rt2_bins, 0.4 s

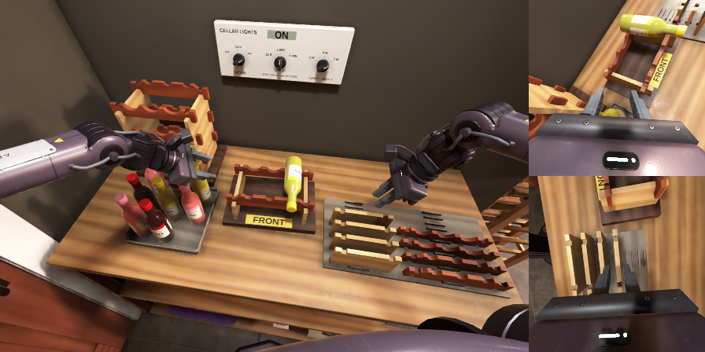R 433 -398 179, 13 31 -94, 93 -38 0, 23. L 611 40 212, 30 -62 -72, -95 -9 -31, 48. Base. Head -12 50. Camera 131 -18 724, 62 -13 -77, -21 -98 0

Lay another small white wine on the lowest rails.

0 128 128 128 128 128 128 201 151 156 139 135 178 142 144 128 128 128 128 128
